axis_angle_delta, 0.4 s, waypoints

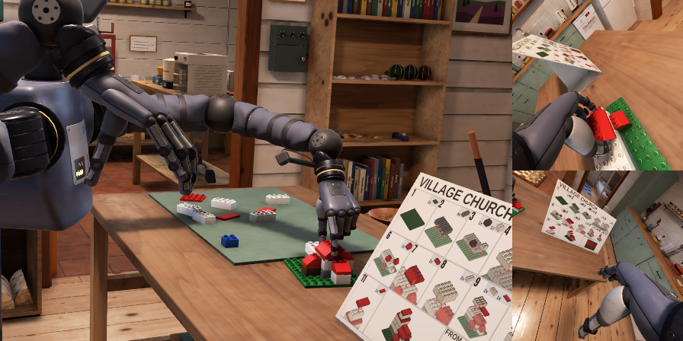R 330 -500 1109, 0 0 -100, 100 0 0, 96, tips 15 -12 123, 21 106 124, 4 106 125, -13 107 122, -28 104 102. L 625 62 867, 0 0 -100, -26 97 0, 38, tips 15 -11 125, 15 -83 126, 6 -45 63, -10 -42 56, -22 -42 51. Base. Camera 485 -1348 1295, -1 98 -19, 100 2 5

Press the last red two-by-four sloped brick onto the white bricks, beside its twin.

right position: 0.0 0.0 0.0
left position: 0.0 0.0 -1.5; rotation: 1.00 0.04 0.02 0.9; gripper: 2.3; thumb: 0.3 -4.6 -1.4; index: 0.5 4.5 -1.5; middle: 0.0 0.0 0.0; ring: 0.0 0.0 0.0; little: 0.1 0.1 0.0
base: 0.0 0.0 0.0
